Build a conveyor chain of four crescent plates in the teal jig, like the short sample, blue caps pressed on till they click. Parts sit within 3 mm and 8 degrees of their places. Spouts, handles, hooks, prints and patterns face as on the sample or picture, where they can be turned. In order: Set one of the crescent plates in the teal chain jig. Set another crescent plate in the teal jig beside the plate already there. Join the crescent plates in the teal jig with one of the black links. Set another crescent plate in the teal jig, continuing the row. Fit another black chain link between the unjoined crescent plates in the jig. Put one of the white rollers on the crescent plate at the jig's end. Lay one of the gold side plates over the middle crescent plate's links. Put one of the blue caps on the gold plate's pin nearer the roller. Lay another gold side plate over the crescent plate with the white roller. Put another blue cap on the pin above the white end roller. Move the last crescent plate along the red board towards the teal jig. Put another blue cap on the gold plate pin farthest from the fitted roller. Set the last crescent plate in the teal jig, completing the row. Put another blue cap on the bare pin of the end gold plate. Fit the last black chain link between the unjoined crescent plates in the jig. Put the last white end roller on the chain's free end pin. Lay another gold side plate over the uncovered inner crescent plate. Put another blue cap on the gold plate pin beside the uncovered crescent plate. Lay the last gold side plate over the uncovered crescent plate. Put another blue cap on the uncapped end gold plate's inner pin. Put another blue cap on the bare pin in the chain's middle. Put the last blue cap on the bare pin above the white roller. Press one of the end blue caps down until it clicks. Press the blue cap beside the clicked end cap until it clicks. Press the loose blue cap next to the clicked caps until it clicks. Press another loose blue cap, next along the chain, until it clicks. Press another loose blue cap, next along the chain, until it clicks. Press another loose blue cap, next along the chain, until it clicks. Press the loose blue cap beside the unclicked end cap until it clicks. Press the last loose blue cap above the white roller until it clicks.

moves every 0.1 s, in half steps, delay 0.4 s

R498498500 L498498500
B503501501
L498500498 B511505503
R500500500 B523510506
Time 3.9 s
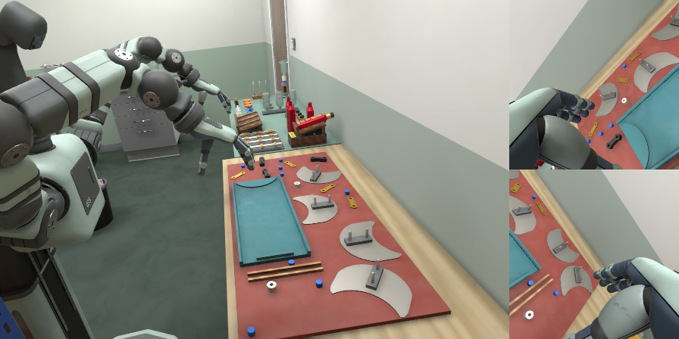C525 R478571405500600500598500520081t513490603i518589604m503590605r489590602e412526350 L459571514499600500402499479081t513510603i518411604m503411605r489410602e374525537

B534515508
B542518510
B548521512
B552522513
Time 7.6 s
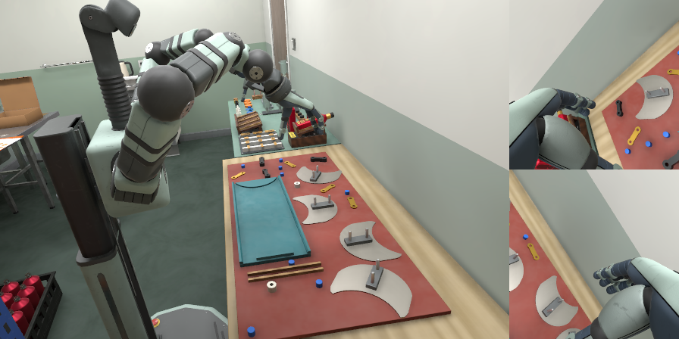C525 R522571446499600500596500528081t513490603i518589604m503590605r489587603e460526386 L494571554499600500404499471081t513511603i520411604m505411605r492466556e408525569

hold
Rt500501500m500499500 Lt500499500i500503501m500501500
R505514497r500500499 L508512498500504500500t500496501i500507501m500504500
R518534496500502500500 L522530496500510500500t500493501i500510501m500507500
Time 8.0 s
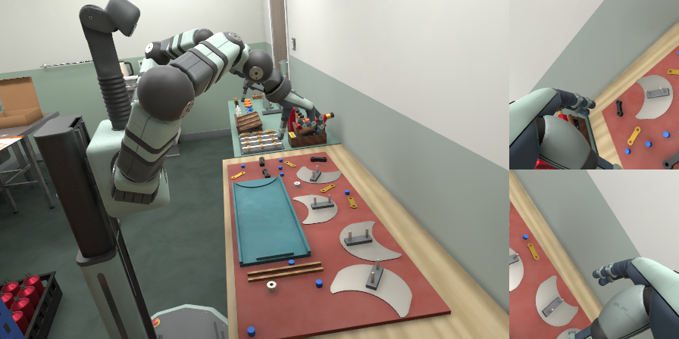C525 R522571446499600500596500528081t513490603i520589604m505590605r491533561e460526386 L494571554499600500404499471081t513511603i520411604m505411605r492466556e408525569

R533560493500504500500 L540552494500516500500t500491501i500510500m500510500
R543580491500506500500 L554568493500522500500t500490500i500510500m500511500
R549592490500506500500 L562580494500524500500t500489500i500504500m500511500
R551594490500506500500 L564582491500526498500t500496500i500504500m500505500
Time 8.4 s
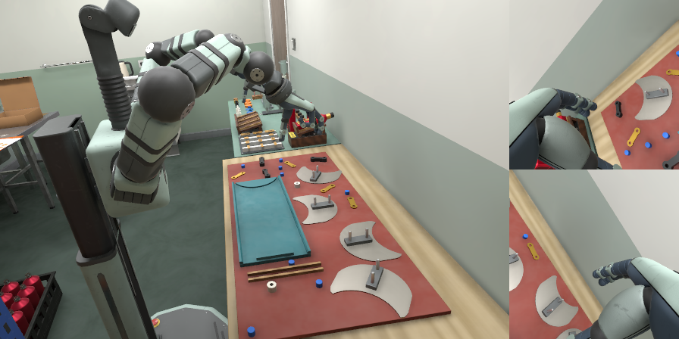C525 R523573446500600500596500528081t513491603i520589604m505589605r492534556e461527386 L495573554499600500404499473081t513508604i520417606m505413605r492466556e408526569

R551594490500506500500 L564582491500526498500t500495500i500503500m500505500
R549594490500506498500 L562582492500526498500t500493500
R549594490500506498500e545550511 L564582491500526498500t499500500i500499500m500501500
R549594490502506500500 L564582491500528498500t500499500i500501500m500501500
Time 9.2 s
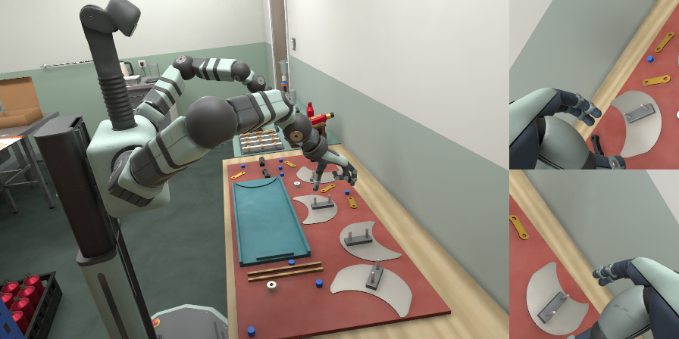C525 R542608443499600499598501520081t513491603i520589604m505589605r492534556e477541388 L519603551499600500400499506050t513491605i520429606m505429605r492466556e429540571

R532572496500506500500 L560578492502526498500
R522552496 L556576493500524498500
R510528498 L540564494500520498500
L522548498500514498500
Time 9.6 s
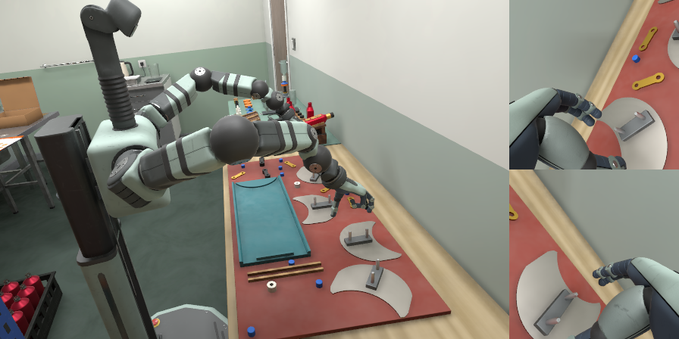C525 R554631440499600500599501514081t513491603i520589604m505589605r492534556e485551392 L535624549499600500404499529049t513492605i520430606m505430605r492466556e443551567

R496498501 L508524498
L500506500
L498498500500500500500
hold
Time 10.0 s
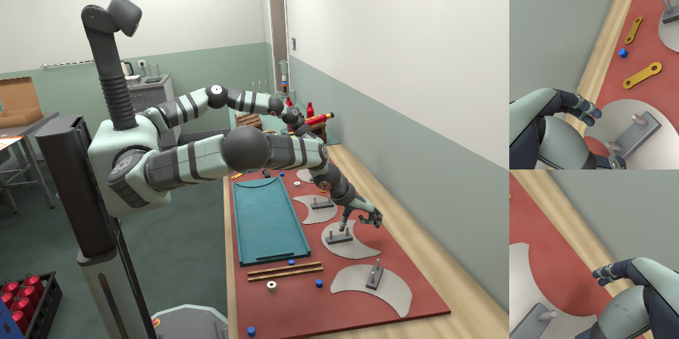C525 R559642439499600499599501512081t513491603i520589604m505589605r492534556e489558396 L546639547499600500410499544049t513492605i520430606m505430605r492466556e456566558

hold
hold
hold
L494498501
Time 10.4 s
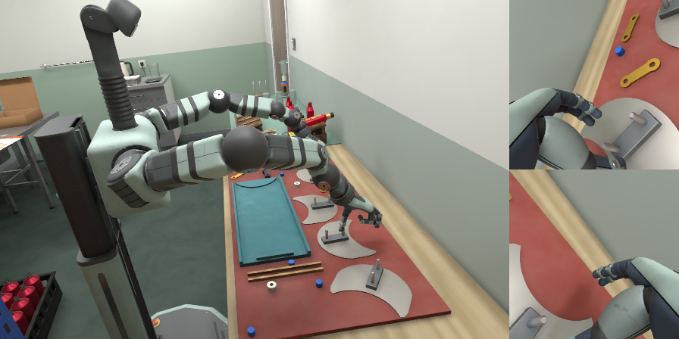C525 R559641439499600499599501513081t513491603i520589604m505589605r492534556e489558396 L547641547499600500411499545049t513492605i520430606m505430605r492466556e457571556

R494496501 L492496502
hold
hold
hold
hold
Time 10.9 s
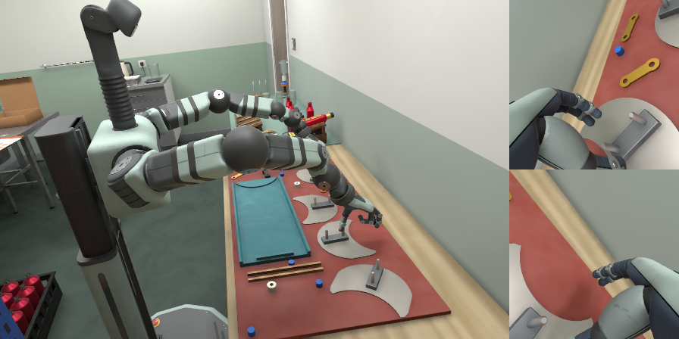C525 R559641439499600499599501513081t513491603i520589604m505589605r492534556e489558396 L547641547499600500411499545049t513492605i520430606m505430605r492466556e457571556

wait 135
R480492504 L498520498t500497500i500503500m500504500
R463488507500498500500 L499542496t500493500i500507500m500507500
R444492513500496500500 L497550495t500490500i500509500m500510500
R436500517500496500500e492498481 L497542496t500489500i500510500m500511500
R442504516 L496530499t500489500i500511500m500511500
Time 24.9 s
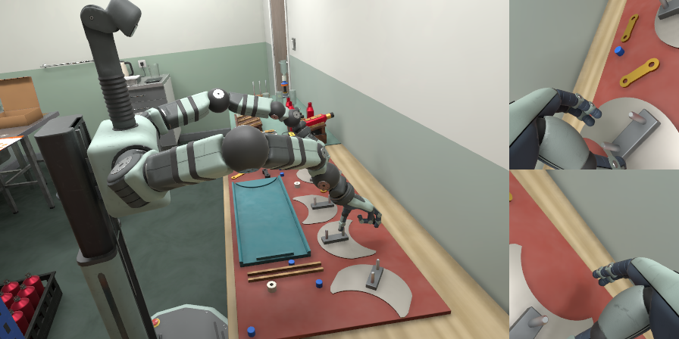C525 R558641439499600499599501513081t513491603i520589604m505589605r492534556e489558396 L546641547499600500411499545049t513492605i520430606m505430605r492466556e457570556

R459506510500498500500 L496516501t500494500i500506500m500505500
R478504504 L496506501t500501500i500501500m500501500
R492502502 Lt501486496i499506498m500506497r500500499
Lt503472489i498513495m499513494r500500498
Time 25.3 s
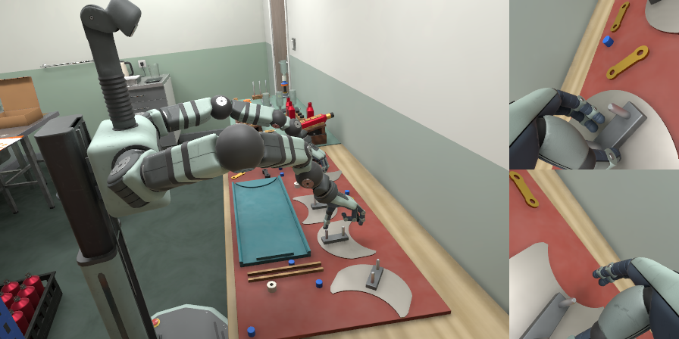C525 R548640442499600500599501515081t513491603i520589604m505589605r492534556e487556392 L547650546499600500411499545030t513483605i520439606m505440605r492466556e459576555

Lt504465483i498518493m499517491r500500498
Lm499516492r500500498
Lt504465483i498519493m500518492r500500498
Lt503470486i498517494m500516493r500500498
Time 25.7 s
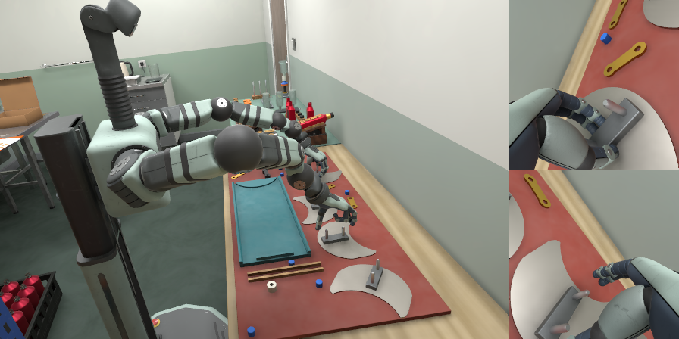C525 R543641443499600500599501516081t513491603i520589604m505589605r492534556e486556391 L547652547499600500411500545022t513479605i520444606m505445605r492466555e459578554

L496498499t503469486r500500498
L491480498500498500500t502472488i497515495m498515494r500500498
L485460495500496500500t501477491i497512496m499512495r500500498
L466444484500488498500t501484495i498509498m500509497r500499498e475450538
L441436471500482500500t501483495i499510497m500510496r500499498e458440553
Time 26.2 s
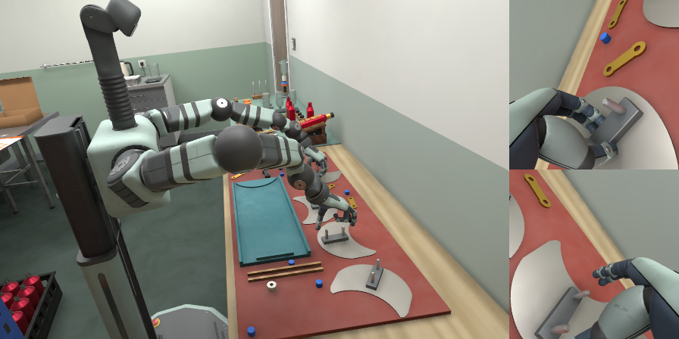C525 R543641443499600500599501516081t513491603i520589604m505589605r492534556e486556391 L547652547499600500411499545019t513477604i521445605m506445605r492466552e459578554

L418450459500478500500t501482494r500499498e450442555
L409470455500476500500t501483495m500509496
L405488452498474500500i499509497r500499499
L407490453498474500500t502480494i499510497m500510496
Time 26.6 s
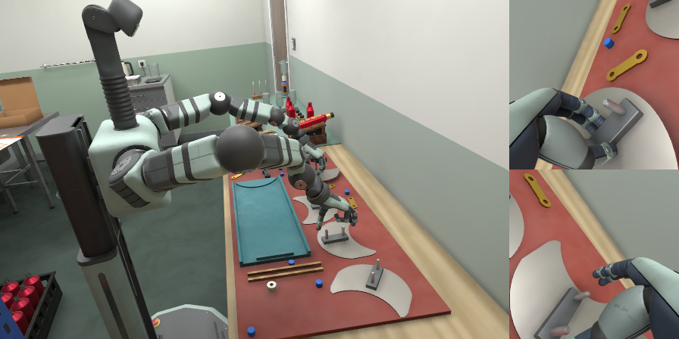C525 R543642444499600500599501516081t513491603i520589604m505589605r492534556e486556391 L544648545499600500409499541020t513477604i519445605m505445605r492466549e456571559

L407488451500476500500t502478493m499511496
L407488451500476500500t502477492i498512496m499512495
L405488452500474502500e493480497
L407490453500474502500t502479493i498511497e504480487
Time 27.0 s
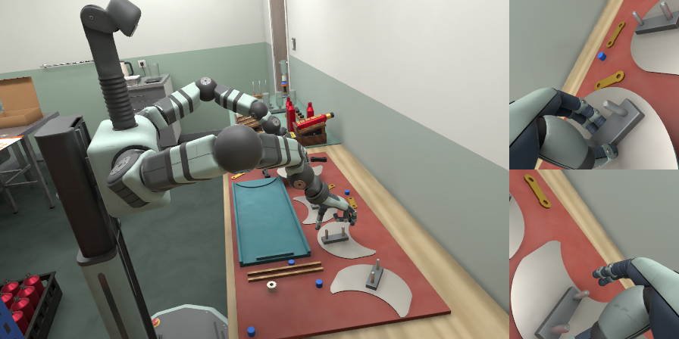C525 R543641444499600500599501516081t513491603i520589604m505589605r492534556e486556391 L526641537499600500403499525020t512478604i520446605m506445605r492465547e445561570

L411496455500476502500e516476470
L418504459500478502500t502480494m499511496
L444514473500484500500t502481494i499510497m499510496
L468520484500490500500t501482494
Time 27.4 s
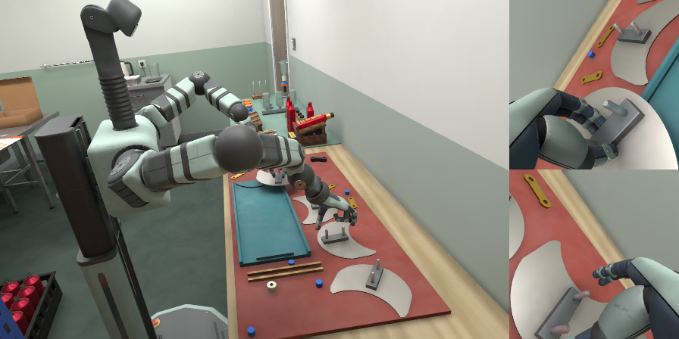C525 R543641444499600500599501516081t513491603i520589604m505589605r492534556e486556391 L506640527499600500400499506019t513478604i520446605m505445605r492464547e440555573

L485516495t501483495i499508497m500508496
Lt501484496m500508497
Li499508498
Lt501483495
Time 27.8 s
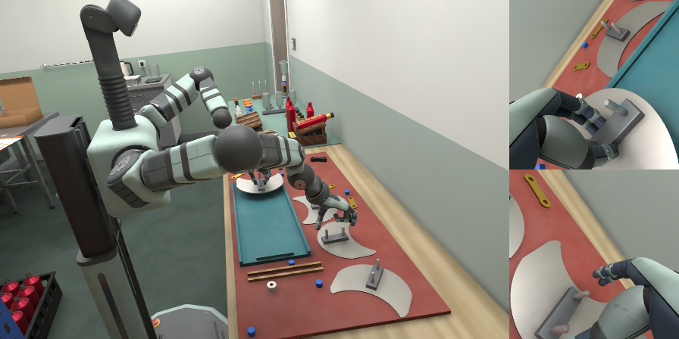C525 R543641444499600500599501516081t513491603i520589604m505589605r492534556e486556392 L491641520499600500400499493020t513478605i519446606m505446606r492464547e444551566

hold
Lt500485496
Lt500486496i500507498m500507497
L500496500t500487496
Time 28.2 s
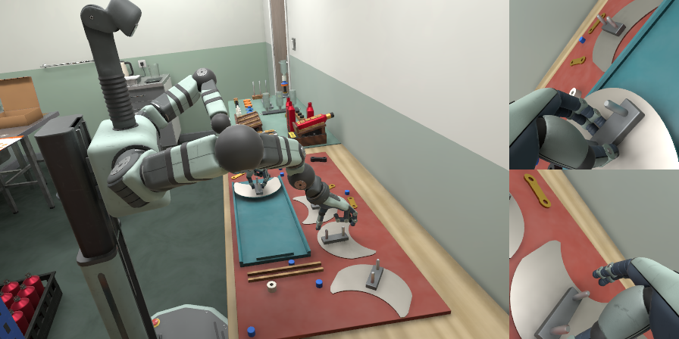C525 R543641444499600500599501516081t513491603i520589604m505589605r492534556e486556392 L488644519499600500401499489020t513479605i519446605m505446606r492464547e446552564

Lt500488497
Li499506498
L498494498t501487497
hold
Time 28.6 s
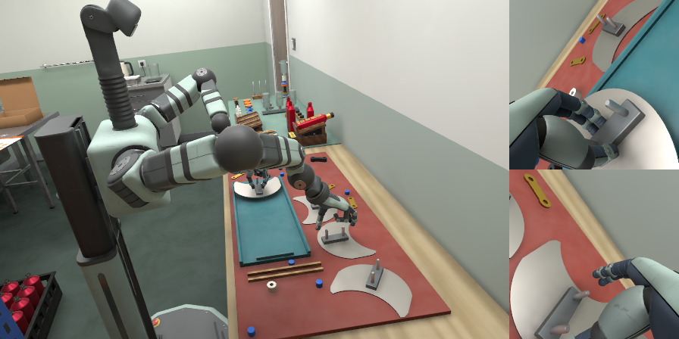C525 R543641443499600500599501516081t513491603i520589604m505589605r492534556e486556392 L488644519499600500401499490020t513478605i520445606m505446606r492464547e446552564

L496502501t501491498i499504499
R498498500 Lt499506502i500496501m500495502r500502506
hold
Li501496501r500501505
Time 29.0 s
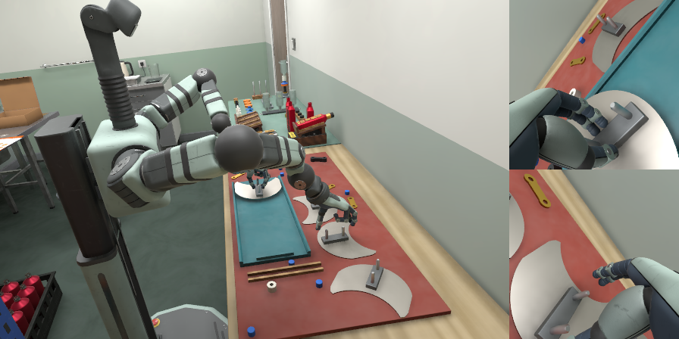C525 R543641444499600500599501516081t513491603i520589604m505589605r492534556e486556392 L489644518499600500401499490012t513473604i520449605m505449604r492464547e446552564

Lr500500504
hold
hold
hold
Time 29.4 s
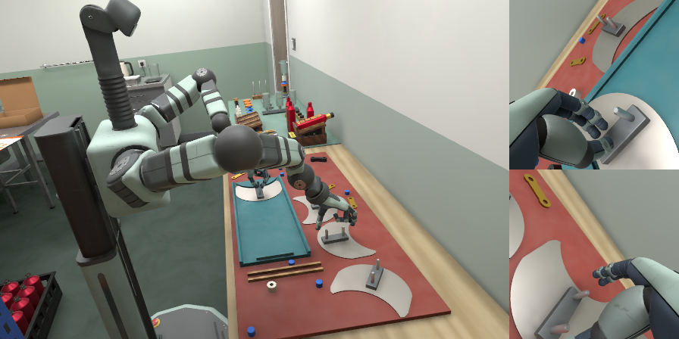C525 R543641443499600500599501516081t513491603i520589604m505589605r492534556e486556392 L489644518499600500401499490007t513469603i519450605m505450604r492465550e446552564

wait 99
Lt500502500i500498500m500498500
Lt500506500i500494500m500495500
Lt500509500i500491500m500492500
L498500498t500509500i500491500m500491500
L498508500
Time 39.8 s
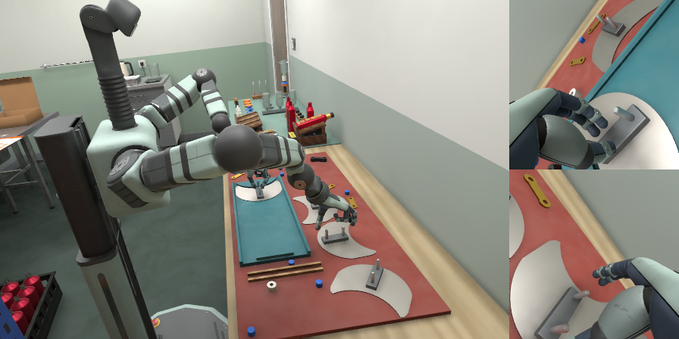C525 R543641443499600500599501516081t513491603i520589604m505589605r492534556e486556392 L489644518499600500401499490014t512474604i520447605m505447605r492466555e446552564

L500518502
L500524502
L498524502
L496514501
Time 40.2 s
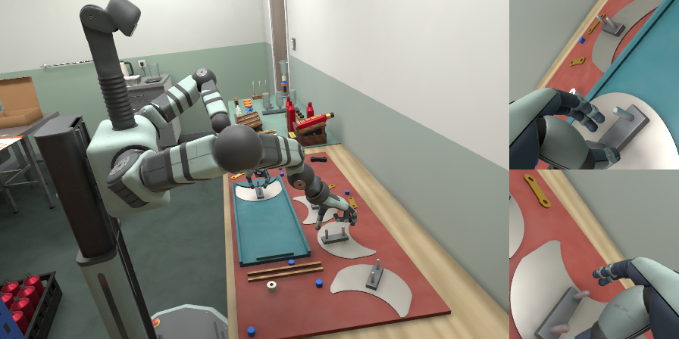C525 R543641443499600500599501516081t513491603i520589604m505589605r492534556e486556392 L489644518499600500401499490033t512483605i520438605m505438605r492466555e446552564

hold
L498502498500498500500
Lt501501500r500501501
hold
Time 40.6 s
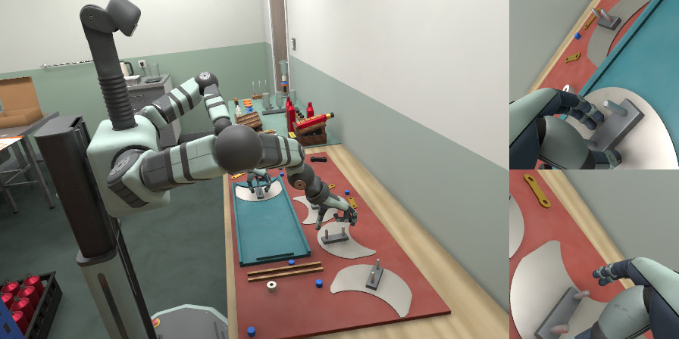C525 R543641443499600500599501516081t513491603i520589604m505589605r492534556e486556392 L489649519499600500401499490036t512485604i520436605m505436605r492466555e448556564

hold
Li500499500
hold
L496504501t500497500i500503500m500503500
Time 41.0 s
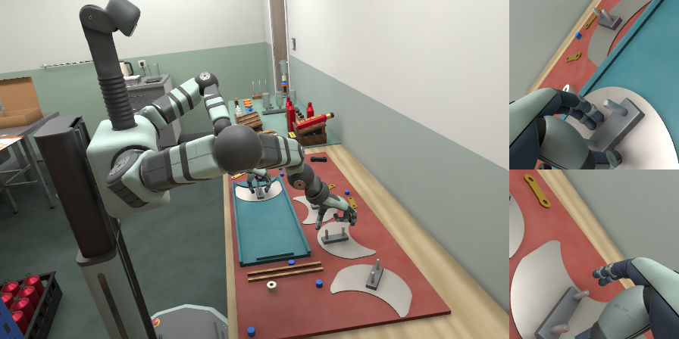C525 R543641443499600500599501516081t513491603i520589604m505589605r492534556e486556392 L489649519499600500401499489036t512485604i520436605m505436605r492466555e448556564

L496504501500502500500t500493500i500506500m500506500
L496506501t500490500i500510500m500509500
Lt500493499i500502500m500502500r500499500
Lt501477494i499509498m500509497r500499498
Lt503465485i498515494m499515493r500500497
L498504502t504465483i498517494m499516493r500500497
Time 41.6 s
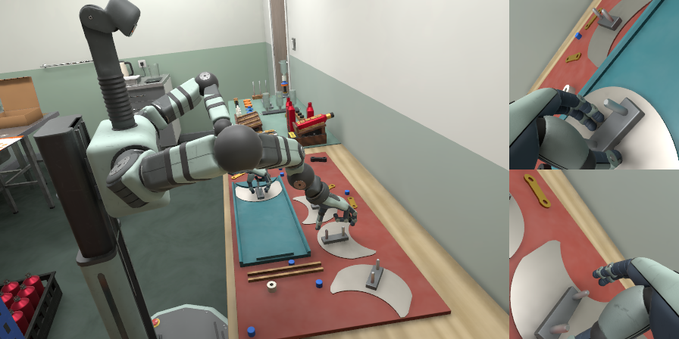C525 R543641443499600500599501516081t513491603i520589604m505589605r492534556e486556392 L489649519499600500401499489035t513485604i520437605m505438605r492467556e448556564

Lt505464482i498518493m499517492
Lr500500498
Li497518494r500500498
Lr500500498
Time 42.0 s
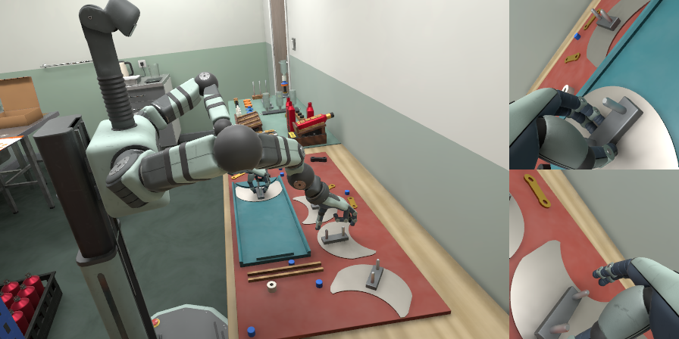C525 R543641443499600500599501516081t513491603i520589604m505589605r492534556e486556392 L489649519499600500401499490020t513477604i520444605m505444604r492466555e448556564

Lt504467483i497517494m501516493r500500498
L498504500t504468485i498516495m502514494r500499498
Lt503469486i498515495r500499498
Lt503471487i498514495m501513494r500499498
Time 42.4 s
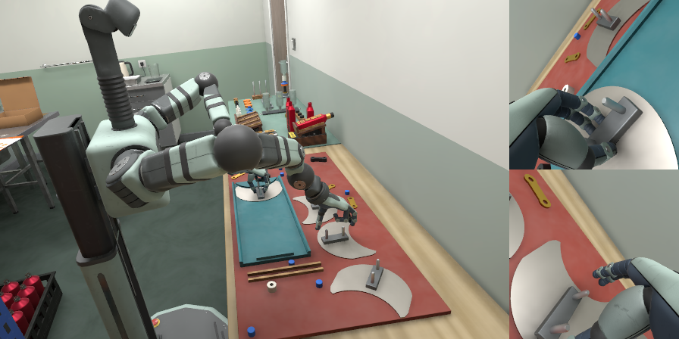C525 R543641443499600500599501516081t513491603i520589604m505589605r492534556e486556392 L489649519499600500401499490018t513476604i521445604m503445604r492466551e448556564

Lt503472488m499512495
Lt502473489i498513496r500499499
Lr500499499
Lt502474489m500511495
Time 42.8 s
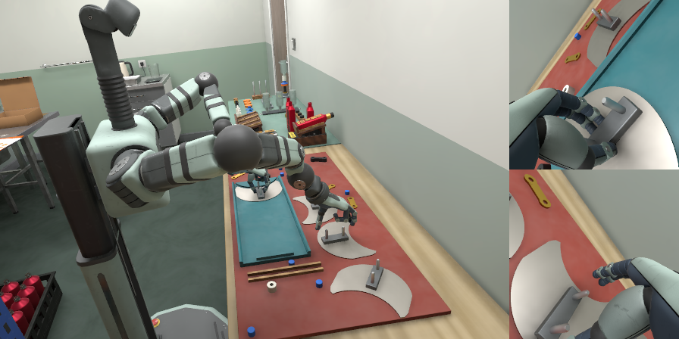C525 R543641443499600500599501516081t513491603i520589604m505589605r492534556e486556392 L489649519499600500401499490019t513476604i520445605m505445604r492465549e448556564

Li499512496
Lt502474490
Lt503473489i499513496m500512495
Lt503472488
hold
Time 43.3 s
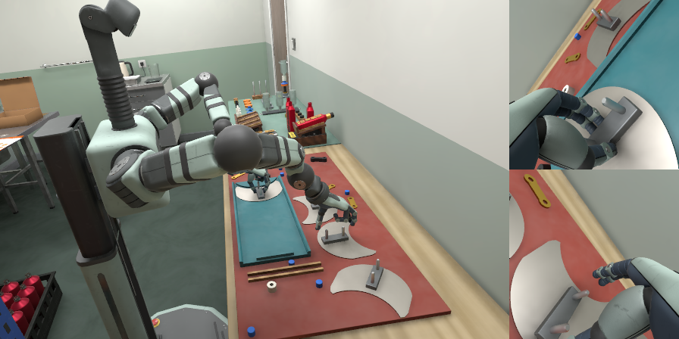C525 R543641443499600500599501516081t513491603i520589604m505589605r492534556e486556392 L489649519499600500401499490019t513476604i519445605m505445604r491464547e448556564

hold
hold
hold
hold
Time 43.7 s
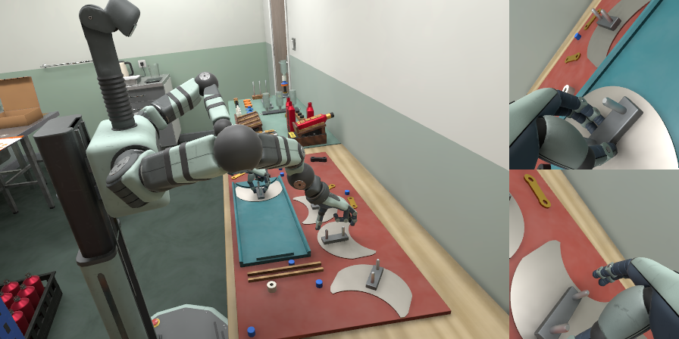C525 R543641443499600500599501516081t513491603i520589604m505589605r492534556e486556392 L489649519499600500401499490019t513477604i520445605m506445604r491464547e448556564

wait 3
L495502507500504500500
L492502512500506500500
L492502512
L493502507502502500500t502473489
hold
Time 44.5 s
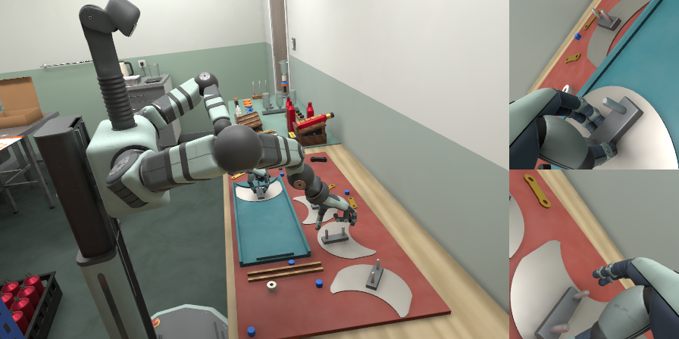C525 R543641443499600500599501516081t513491603i520589604m505589605r492534556e486556392 L489649519499600500401499490019t513476604i520445605m506445604r491464547e448556564

hold
hold
hold
hold
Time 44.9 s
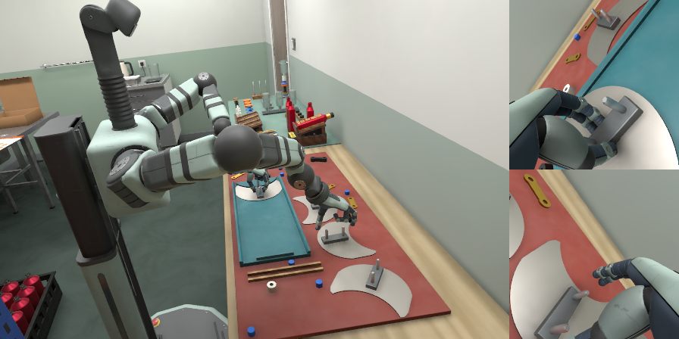C525 R543641443499600500599501516081t513491603i520589604m505589605r492534556e486556392 L489649520500600500400500492019t513476604i520445605m506445604r491464547e446556567

hold
hold
hold
hold
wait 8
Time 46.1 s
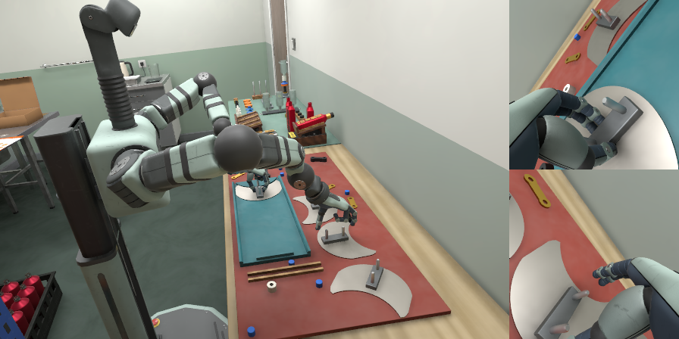C525 R543641443499600500599501516081t513491603i520589604m505589605r492534556e486556392 L488649520500600500400500493019t513476604i520445605m506445604r491464547e446556567

hold
hold
hold
hold
hold
hold
Lt503474490
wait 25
Lt503473489
hold
hold
hold
hold
R498520500 Lt503476491i498511496m499511495
R498542500 Lt501490498i499505499m499505499
R498548500 Lt500501500i501500500m501500500
R498540500 Li500499500m500499500
R496526501502500498500 L498502498i500499500
R498516500 Lt500501500i500499500m500499500
R498506500 L496500501t500502500i500498500m500498500
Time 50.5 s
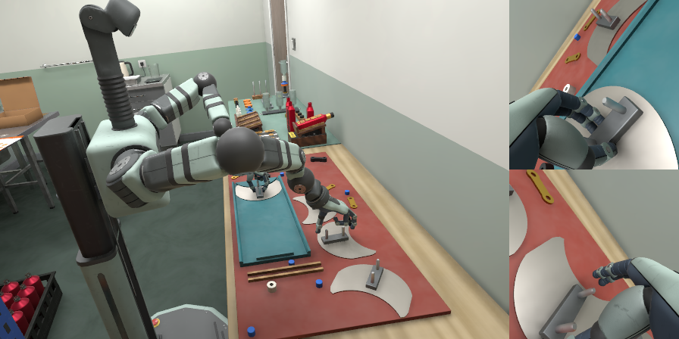C525 R543645443499600500599501516081t513491603i520589604m505589605r492534556e488558392 L488649520500600500400500493020t513477604i520444605m505445605r491464547e446556567

L496494503t500507500i500493500m500494500r500501502
L498480511t500509500i500490500m500493500r500501504
L499466525500502500500t500506500i500494500m500495500r500501504
L501468557t500502500i500499500r500501505
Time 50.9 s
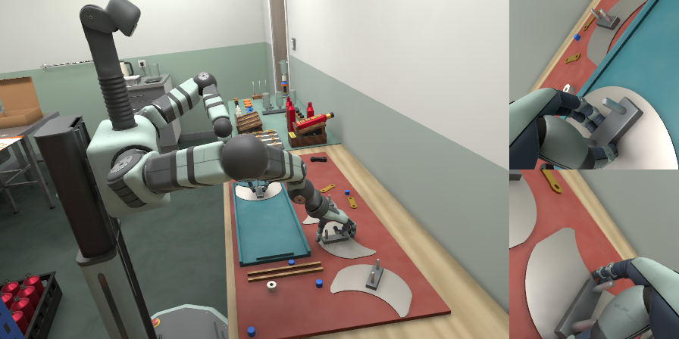C525 R543652444500600500599500515081t513491603i520589604m505589605r492534556e489561393 L488649520500600500400500493023t513478604i520443605m506443605r491464547e446556567

L501480586498502500500r500501504e418516578
L502492604498502500500r500501504e406532582
L503498607500504498500e406536570
L503502607e415534554
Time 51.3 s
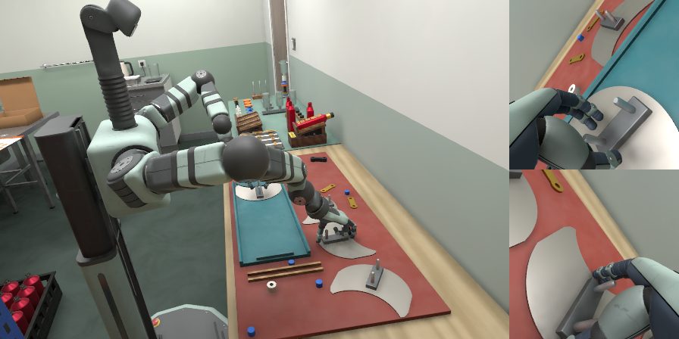C525 R543652443500600500599500515081t513491603i520589604m505589605r492534556e489561393 L489645523499600501400500493038t513486604i520434605m506436605r492465550e443554569

L505502605500504500500e426532539
L505502605
L503502606502504500500
L502502604
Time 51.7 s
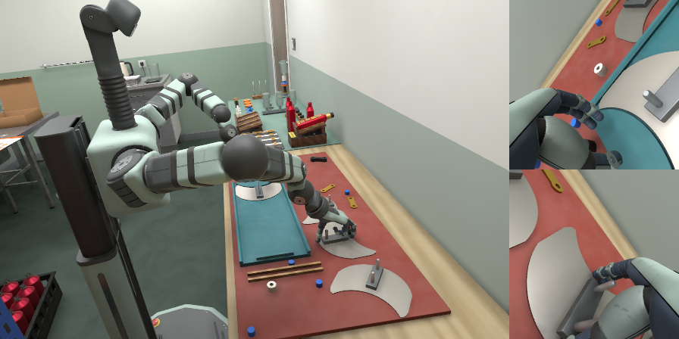C525 R543652444500600500599500516081t513491603i520589604m505589605r492534556e489562393 L490643543499600500400499495038t513486604i520436605m506436605r492466555e424558585

L503504606500502500500
L504504599500504500500
L504508589
L501514567
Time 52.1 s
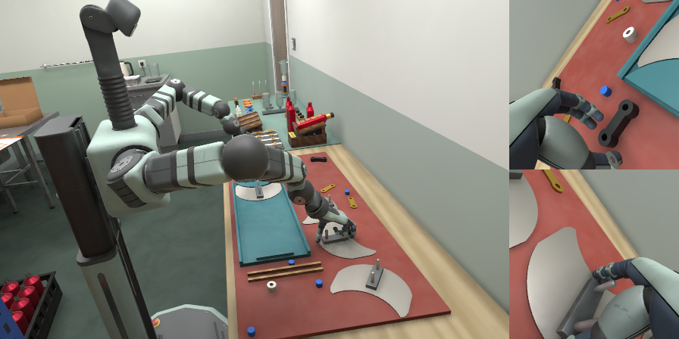C525 R543652444500600500599500515081t513491603i520589604m505589605r492534556e489562393 L491644562499600499400499497038t513486604i520436605m506436605r492466555e409564592

L500516541
L499510516
hold
hold
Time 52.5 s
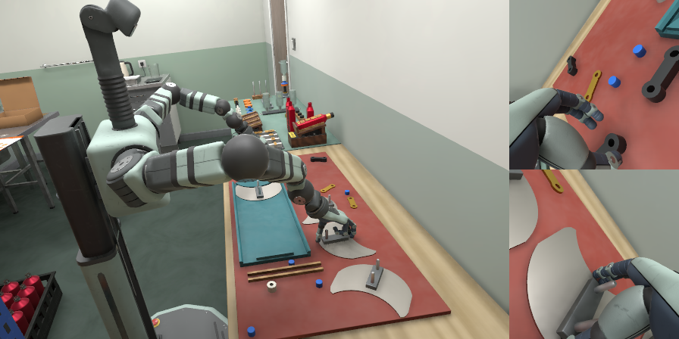C525 R543652444500600500599500515081t513491603i520589604m505589605r492534556e489562393 L492645586499600499400499500038t513486604i520436605m506436605r492466555e404567594

hold
hold
R500500498
R499500496 L499498496
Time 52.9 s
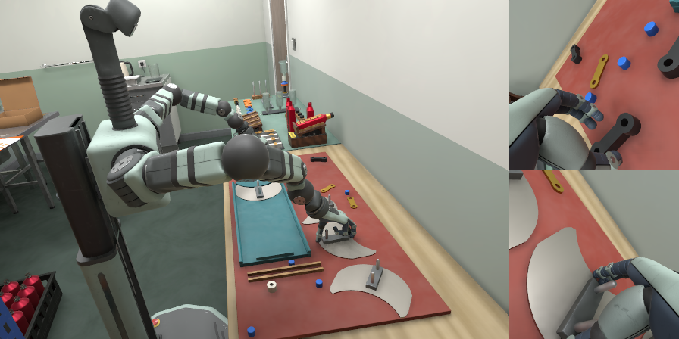C525 R543652444500600500599500515081t513491603i520589604m505589605r492534556e489562393 L492648592499600499400499500038t513486604i520436605m506436605r492466555e405568594

R499500496
hold
hold
hold
hold
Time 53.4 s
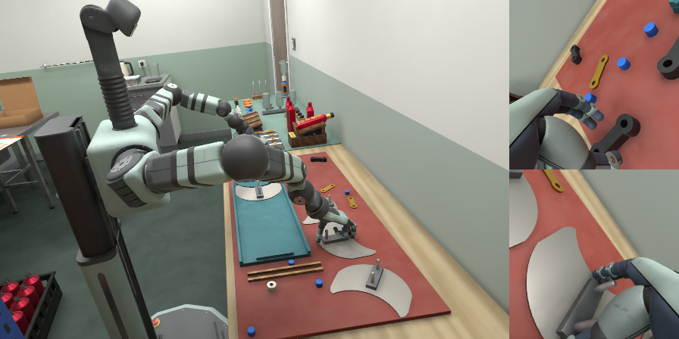C525 R543652443500600500599500516081t513491603i520589604m505589605r492534556e489562393 L492648592499600499400499499038t513486604i520436605m506436605r492466555e405568594

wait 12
Rt500503501i500497501m500499500
R497500496498500502500t500509501i500493501m500496500
Ri500493501m500492500
Rt500506500i500495500m500499500
Rt500500501i500495500
Ri500495500
Rt500511501i500496501m500495501
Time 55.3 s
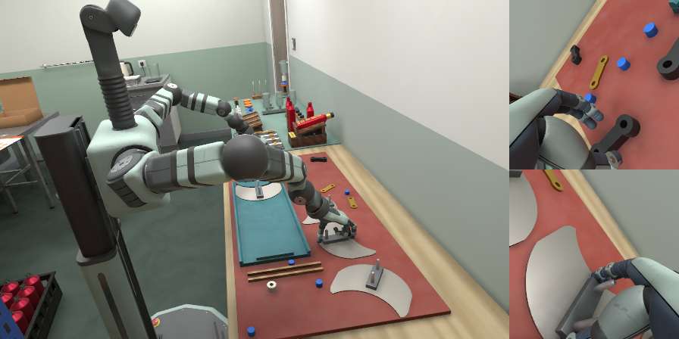C525 R543652443499600499599501516078t513496604i520584605m506589605r492534556e489562393 L492648592499600499400499499038t513486604i520436605m506436605r492466555e405568594

R498494498t501529499i499488502m500486501r500500498
R498474498t502543494i499480501m499478500
R496448501500496500500t502544492i498476500m499473499r500500497
R485420515502478498500i498473500m499481499
